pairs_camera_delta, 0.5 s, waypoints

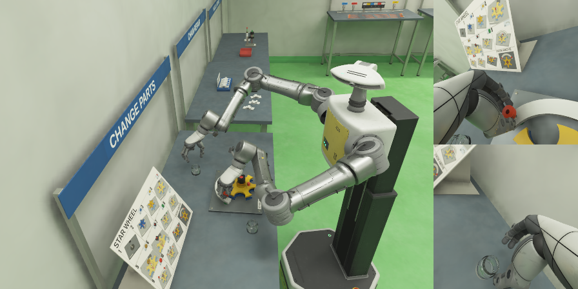R -118 69 1626, 5 83 56, -94 23 -25, 59, tips 12 13 134, 25 89 135, 7 88 136, -11 43 71. L 44 228 1433, 3 82 57, 74 -41 54, 19, tips 15 -32 134, 26 -68 135, 7 -66 135, -11 -46 61. Base. Camera 1070, -5 -83 -56

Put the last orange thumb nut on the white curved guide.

R: position x=+0 y=+0 z=-1 rotation rx=+0.1 ry=+0.0 rz=+0.0 grip=+1 thumb thumb_x=+0 thumb_y=+0 thumb_z=+0 index index_x=+0 index_y=+0 index_z=+0 middle middle_x=+0 middle_y=+0 middle_z=+0 ring ring_x=+0 ring_y=+1 ring_z=+0 | L: position x=+1 y=+13 z=+7 rotation rx=+0.1 ry=+0.0 rz=+0.0 grip=-15 thumb thumb_x=+0 thumb_y=-18 thumb_z=-5 index index_x=-2 index_y=+8 index_z=-3 middle middle_x=-1 middle_y=+10 middle_z=-5 ring ring_x=+0 ring_y=+1 ring_z=+0 | base forward=+0 left=+0 turn_left=+0.0
